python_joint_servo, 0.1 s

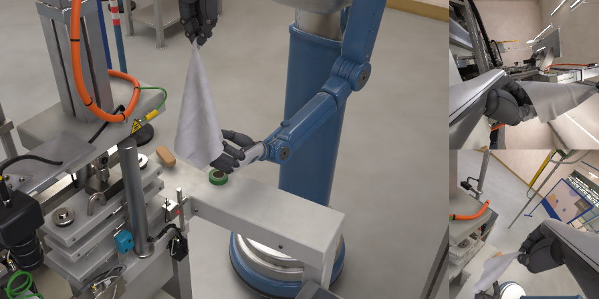R joints 113 -3 -110 70 103 -115 154, 729 57 488, -1 -4 -100, 1 -100 4, 0, tips 24 64 174, 29 81 178, 6 69 177, -18 70 173, -39 73 155. L joints -1 -2 -6 80 159 -38 -49, 719 71 179, 41 -74 53, -88 -48 1, 0, tips 21 -61 174, 30 -78 178, 6 -74 176, -18 -73 172, -39 -76 155. Torso joints 881. Camera 1650 828 1087, -62 -47 -63, -60 80 -1
right.servo_j([1.978, -0.060, -1.917, 1.227, 1.805, -2.013, 2.693])
right.gripper.move(0.000)
right.move_thumb(0.024, 0.064, 0.174)
right.move_index(0.029, 0.081, 0.178)
right.move_middle(0.006, 0.069, 0.177)
right.move_ring(-0.018, 0.070, 0.173)
right.move_little(-0.039, 0.073, 0.155)
left.servo_j([-0.022, -0.039, -0.110, 1.396, 2.770, -0.668, -0.849])
left.gripper.move(0.000)
left.move_thumb(0.021, -0.061, 0.174)
left.move_index(0.030, -0.078, 0.178)
left.move_middle(0.006, -0.074, 0.176)
left.move_ring(-0.018, -0.073, 0.172)
left.move_little(-0.039, -0.076, 0.155)
torso.move(0.881)

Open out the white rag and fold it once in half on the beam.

right.move_thumb(0.025, 0.089, 0.162)
right.move_index(0.029, 0.061, 0.171)
right.move_middle(0.006, 0.063, 0.173)
left.gripper.move(0.006)
left.move_thumb(0.021, -0.048, 0.176)
left.move_index(0.030, -0.087, 0.178)
left.move_middle(0.006, -0.087, 0.177)
left.move_ring(-0.018, -0.087, 0.172)
left.move_little(-0.039, -0.088, 0.155)
